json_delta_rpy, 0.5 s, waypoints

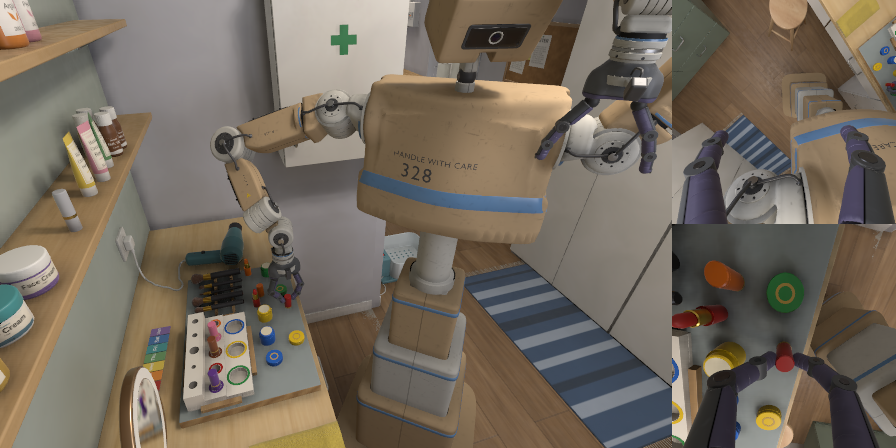R 159 -391 844, 0 0 -100, -74 67 0, 15, tips 0 -15 145, 0 16 146. L 169 226 1387, 0 0 -100, 0 -100 0, 126, tips 0 75 146, 0 -74 147. Base. Camera 844 52 1620, -78 -32 -54, -38 93 -1

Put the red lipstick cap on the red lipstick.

{"right": {"position": {"x": 8.8, "y": -25.2, "z": 66.2}, "grip": 0.00, "thumb": {"thumb_x": 0.0, "thumb_y": 10.3, "thumb_z": -3.8}, "index": {"index_x": 0.0, "index_y": -14.1, "index_z": -5.4}}, "left": {"position": {"x": -0.1, "y": 0.2, "z": 0.2}, "rotation": {"roll": -0.1, "pitch": 0.0, "yaw": 0.0}}, "base": {"forward": 0.2, "left": 0.1, "turn_left": 0.1}}
